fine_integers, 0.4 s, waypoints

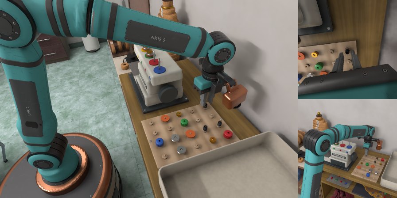R 709 -292 43, 0 1 -100, 99 -12 0, 23. Camera 300 -634 530, 32 67 -67, 87 -49 -8
70950,-29212,4254,-23449,-20854,-69,2280

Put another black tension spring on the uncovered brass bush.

70995,-28997,2235,-23455,-20862,-61,2280
